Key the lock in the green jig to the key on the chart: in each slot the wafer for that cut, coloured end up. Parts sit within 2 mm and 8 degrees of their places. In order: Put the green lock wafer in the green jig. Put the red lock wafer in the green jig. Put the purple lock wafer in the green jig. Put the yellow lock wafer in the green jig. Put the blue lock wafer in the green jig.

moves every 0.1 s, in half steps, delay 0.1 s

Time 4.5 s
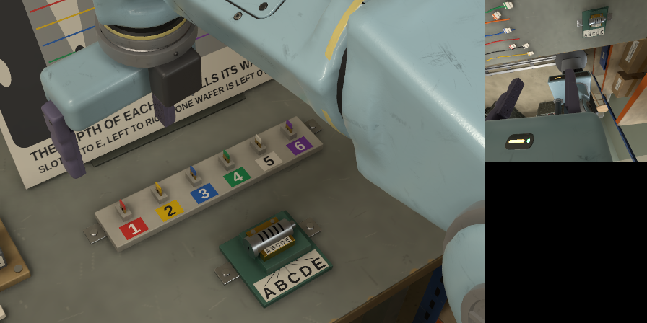C551 R487614352502600509579493560072e535556282

hold
R504502507501490498500
R511506518502472492500
R518510531504450487500
R524514539503432482500
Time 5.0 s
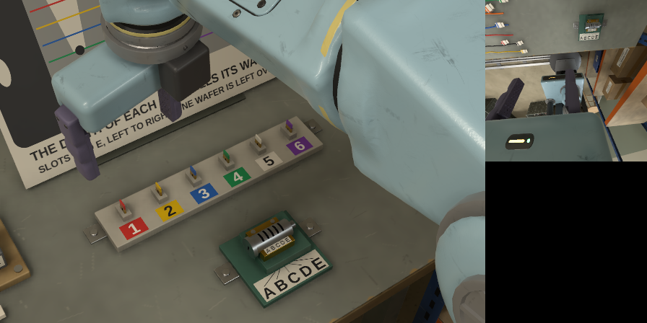C551 R489616355505599512565488575072e534557283

R528518544500422479500
R528520546499418477500
R525522547497416474500
R523522542496418474500
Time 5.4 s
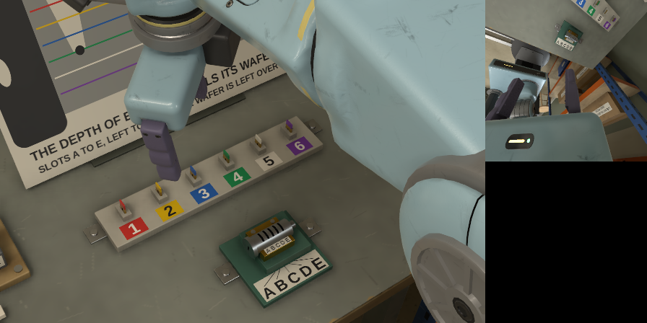C551 R495620365513598516507483598072e532559288

R521522542492418472500
R519522539490418472500
R516526538488418471500
R514526538485418473500
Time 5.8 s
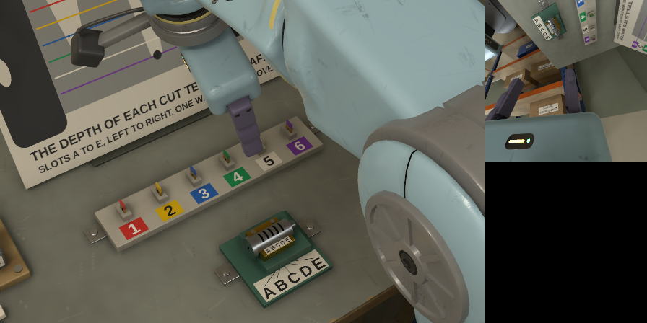C551 R499625374522596519446495584072e528561294

R512528537483418472500
R512530535482420471460
R509532532480420471460
R507532533479420473460
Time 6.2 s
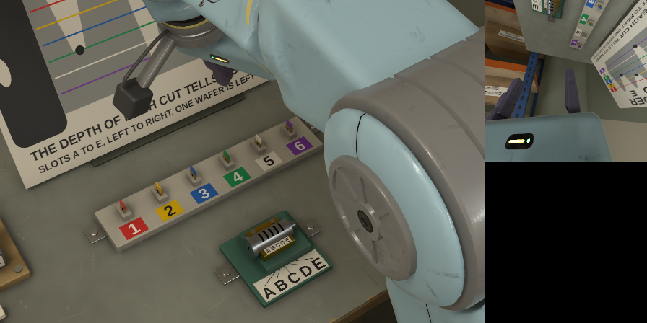C551 R502632382529593521409520536062e526564301

R503532530477420472464
R501536530475420472500
R500538529475422472500
R500540527473420471500
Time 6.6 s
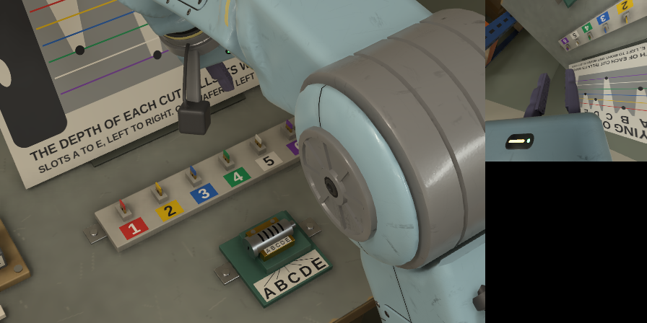C551 R502639388535591523412540474026e523568308

R496540526473422473500
R492542525471422472500
R492546525471422472500
R492552525470422474500
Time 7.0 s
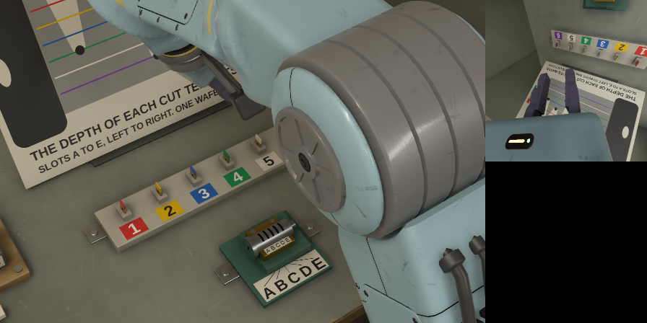C551 R501649394539589525452543423026e521573316

R495560524468422474500
R493566523466424473500
R493572523466424473500
R493576523468426476500
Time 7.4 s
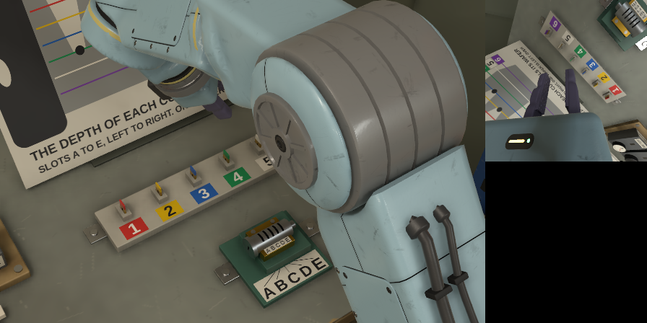C551 R500663399541587526512524404026e518580325

R494570519471434479500
R493558515476444482500
R497544510483460487500
R502532507492480493500
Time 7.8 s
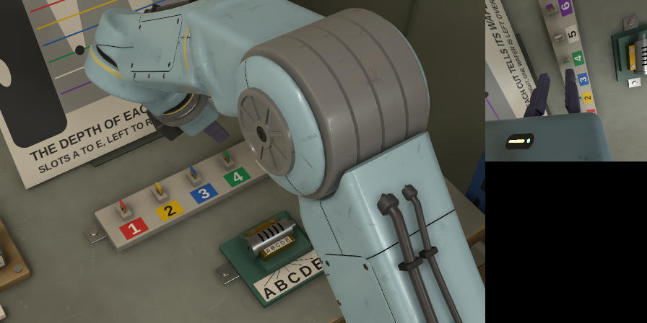C551 R499676402542586528552502415026e516587332

R503518505496492499500
R502506501500498500500
hold
hold
